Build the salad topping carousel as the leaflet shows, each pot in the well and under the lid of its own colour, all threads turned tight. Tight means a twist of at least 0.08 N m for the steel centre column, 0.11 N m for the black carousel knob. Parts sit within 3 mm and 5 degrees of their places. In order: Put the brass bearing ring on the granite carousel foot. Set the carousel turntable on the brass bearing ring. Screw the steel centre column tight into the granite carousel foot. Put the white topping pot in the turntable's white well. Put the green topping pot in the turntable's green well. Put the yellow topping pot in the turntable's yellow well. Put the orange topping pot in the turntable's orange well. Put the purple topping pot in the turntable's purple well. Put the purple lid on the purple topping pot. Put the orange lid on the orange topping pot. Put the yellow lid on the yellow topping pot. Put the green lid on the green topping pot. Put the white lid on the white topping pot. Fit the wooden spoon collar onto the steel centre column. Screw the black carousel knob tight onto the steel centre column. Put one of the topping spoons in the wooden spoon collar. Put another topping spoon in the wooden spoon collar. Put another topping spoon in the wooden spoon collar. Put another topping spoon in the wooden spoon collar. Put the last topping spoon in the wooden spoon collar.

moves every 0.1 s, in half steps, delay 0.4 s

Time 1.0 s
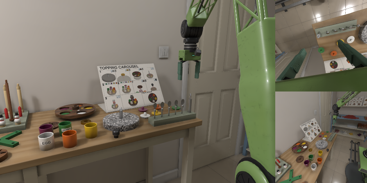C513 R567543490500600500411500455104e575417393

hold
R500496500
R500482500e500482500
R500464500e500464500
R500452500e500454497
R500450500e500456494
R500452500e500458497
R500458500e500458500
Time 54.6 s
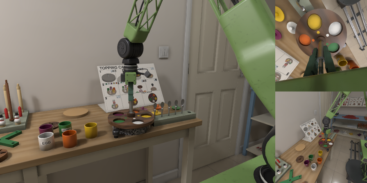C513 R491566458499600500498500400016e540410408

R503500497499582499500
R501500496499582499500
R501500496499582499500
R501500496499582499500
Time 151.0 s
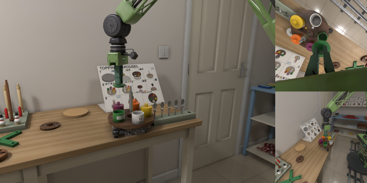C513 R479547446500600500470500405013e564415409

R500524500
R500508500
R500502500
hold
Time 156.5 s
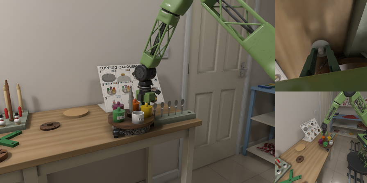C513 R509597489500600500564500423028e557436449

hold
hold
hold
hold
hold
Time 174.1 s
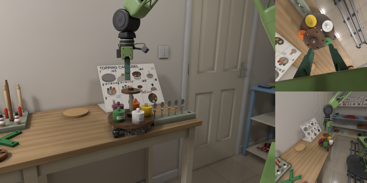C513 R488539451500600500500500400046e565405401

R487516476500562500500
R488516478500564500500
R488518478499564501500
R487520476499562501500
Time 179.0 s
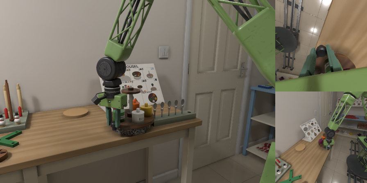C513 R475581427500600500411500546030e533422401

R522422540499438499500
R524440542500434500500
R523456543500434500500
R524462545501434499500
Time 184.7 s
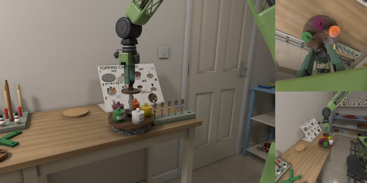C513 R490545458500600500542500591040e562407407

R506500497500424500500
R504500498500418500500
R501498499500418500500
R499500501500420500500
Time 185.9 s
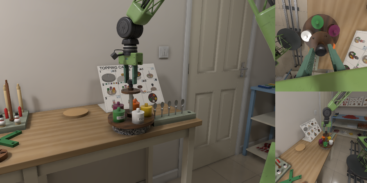C513 R491545458500600500421500562040e563407407

R500500500500420500500
R500500500500418500500
R500500500500418500500
R500500500500420500500
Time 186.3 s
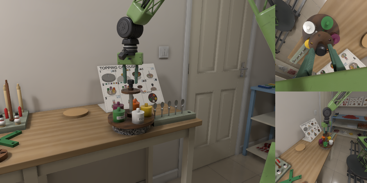C513 R491545458500600500400500506040e563407407

R500500500500420500500
R500500500500418500500
R500500500500418500500
R500500500500420500500
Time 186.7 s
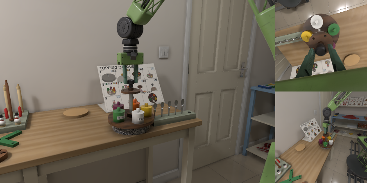C513 R491545458500600500414500448040e563407407

R500500500500420500500
R500502500500418500500
R500500500500418500500
R500500500501420501500
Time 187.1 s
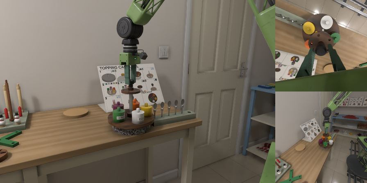C513 R491545458500600500459500409040e563407407

R500500500501420501500
R500500500500418500500
R500500500500418500500
R500500500500420500500
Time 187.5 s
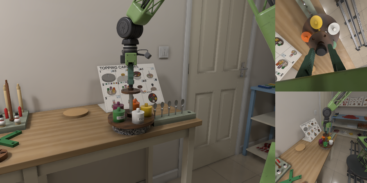C513 R491545458500600500518500402040e563407407

R500498500500420500500
R499500501500418500500
R500500500500418500500
R500500500500420500500
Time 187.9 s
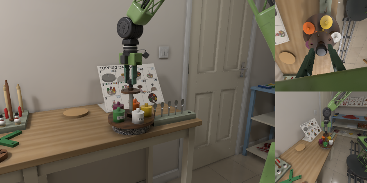C513 R491545458500600500571500430040e563407407

R500500500501420501500
R500500500501418501500
R500500500500418500500
R500500500500420500500
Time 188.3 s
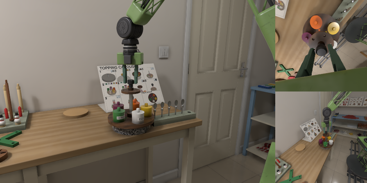C513 R491545458500600499598500482040e563407407

R500502500500420500460
R501500499500442500500
hold
R500500500500496500500
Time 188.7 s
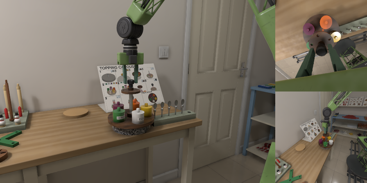C513 R491545458500600500591500542040e563407407

hold
hold
hold
R500498500500524500500
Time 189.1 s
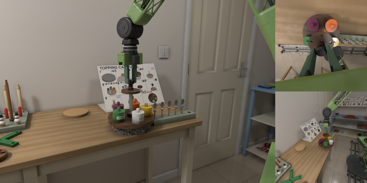C513 R491545458500600500572500569031e563407407

R500498500500556500500
R500498500500576500500
R500498500500582500500
R500498500500582500500
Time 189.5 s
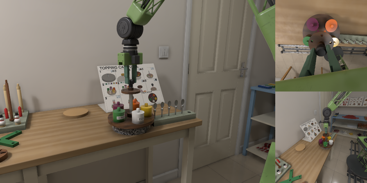C513 R491545458500600500574500568030e563407407

R500498500500580500500
R499498499500580500500
R499498499500582500500
R500498500500582500500
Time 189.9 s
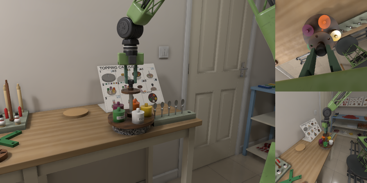C513 R491545458500600500598500518030e563407407

R500498500500582500500
R500498500500580500500
R499498499500580500500
R497498500500582500500
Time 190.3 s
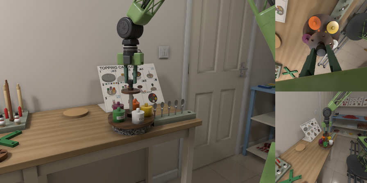C513 R491545458500600500591500459030e563407407

R497498500500582500500
R499498501499582501500
R497498500499580501500
R497498500500580500500
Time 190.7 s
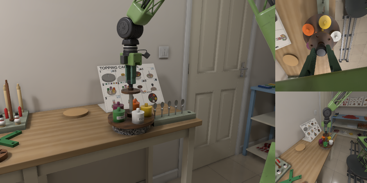C513 R492545458500600500552500415030e563407407

R497498500500582500500
R497498500499582501500
R497498500499580501500
R497498500499580501500
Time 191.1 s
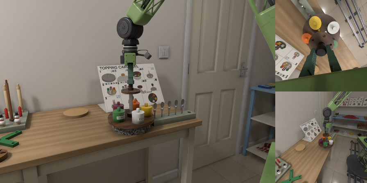C513 R492545458500600500495500400030e563407407

R497498500499582501500
R497498500499582501500
R497498500499582501500
R497498500499580501500
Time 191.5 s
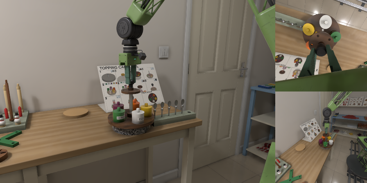C513 R492545458500600500439500421030e563407407

R499498501499580501500
R499498501500582503500
R497498500501582501500
R497498500500580500500
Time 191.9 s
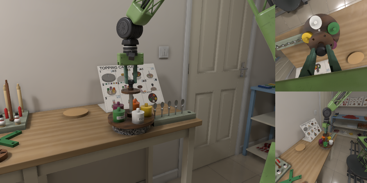C513 R492545458500600500404500470030e563407407

R499498501500580503500
R499498501500582503500
R499498501500582500500
R499498501501582501500
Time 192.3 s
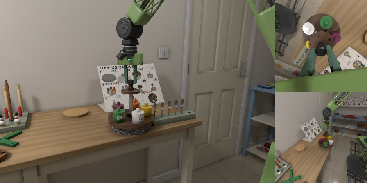C513 R491545458501600500405501530030e563407407

R499498501501580501500
R499498501501580501500
R499498501501582501500
R499498501501582501500
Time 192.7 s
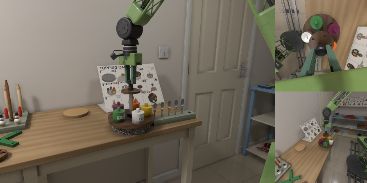C513 R491546458500600500438501579030e563407407

R499498501500582500500
R500498500501580501500
R500498500501556501500
R500498500500524500500
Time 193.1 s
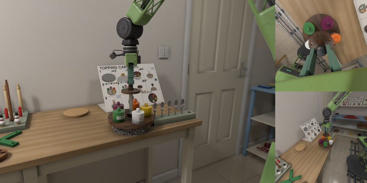C513 R491546458500600500494500600030e563407407

hold
hold
R500498500500500500510
hold
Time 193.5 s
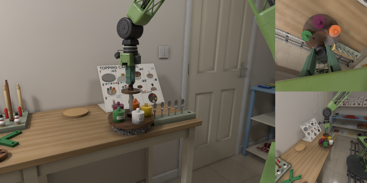C513 R491546458500600500541500591030e563407407

hold
hold
R500502500500490500500
R500500500500460500500
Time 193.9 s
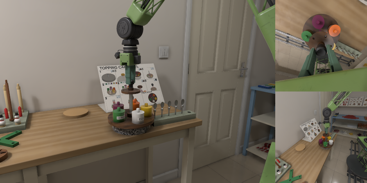C513 R491545458500600500541500591038e563407407

R500500500500432500500
R500500500501420501500
R500500500501418501500
R500500500500418500500
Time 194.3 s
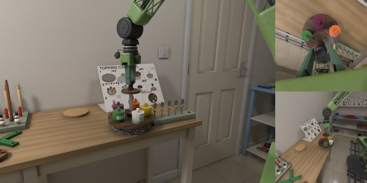C513 R491545458500600500535500594040e563407407

R500500500500420500500
R500500500500420500500
R500500500500418500500
R499500501500418500500
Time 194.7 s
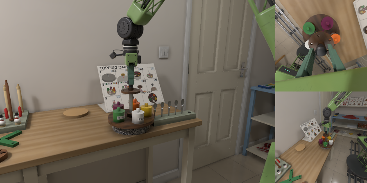C513 R491545458500600500478500597040e563407407

R500500500500420500500
R501500499500420500500
R500500500500418500500
R499500501500418500500
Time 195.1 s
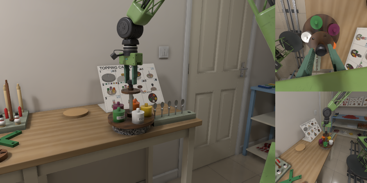C513 R491546458500600500426500567040e563407407

R500500500500420500500
R500500500500420500500
R500500500500418500500
R500500500500418500500
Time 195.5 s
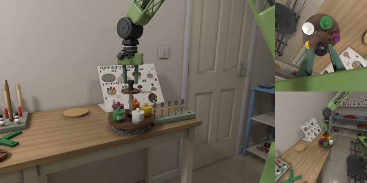C513 R491545458500600500401500513040e563407407

R500500500500420500500
R500500500500420500500
R500500500500420500500
R500500500500418500500
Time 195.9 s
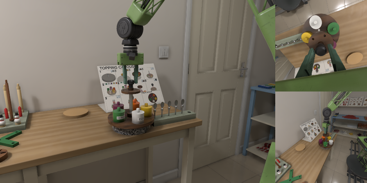C513 R491545458500600500411500455040e563407407

R500500500500418500500
R500500500501420501500
R500500500501420501500
R500500500500418500500
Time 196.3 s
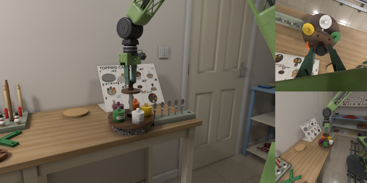C513 R491545458500600500452500412040e563407407

R500500500500418500500
R500500500500420500500
R500498500500420500500
R500500500500418500500
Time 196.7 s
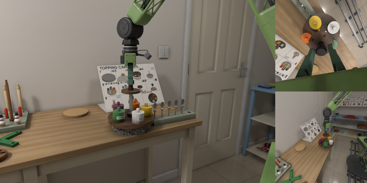C513 R491545458499600500511500401040e563407407

R500500500500418500500
R500500500500420500500
R500500500500420500500
R500500500500418500500
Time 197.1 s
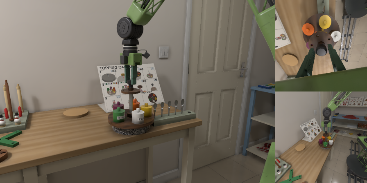C513 R491545458500600500565500424040e563407407

R500500500501418501500
R500500500501420501500
R500500500500420500500
R500500500500418500500
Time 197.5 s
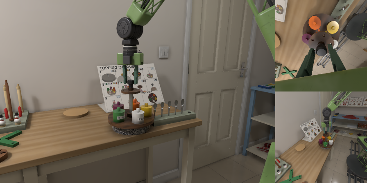C513 R491545458500600499597500475040e563407407

R500500500500418500500
R500498500500430500500
R500500500500460500500
R500502500500486500500
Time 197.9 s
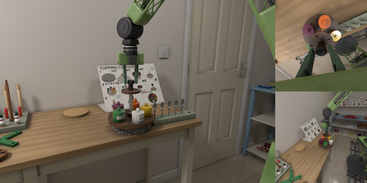C513 R491545458500600500594500534040e563407407

hold
R500500500500500500460
hold
hold
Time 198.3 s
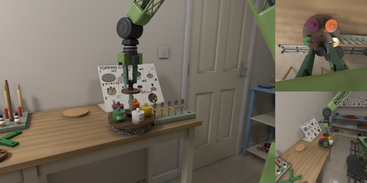C513 R491545458500600500572500569040e563407407

hold
hold
hold
R500500500500510500500
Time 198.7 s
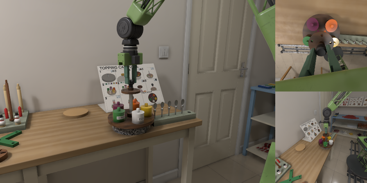C513 R491545458500600500572500569031e563407407

R500500500500542500500
R500500500500568500500
R500500500500580500500
R500500500500582500500
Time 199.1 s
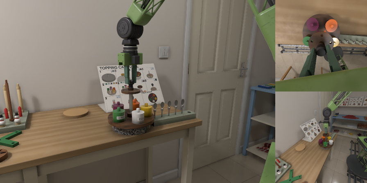C513 R491545458500600500573500569030e563407407

R500500500500580500500
R500500500500580500500
R499500499500582500500
R499500499500582500500
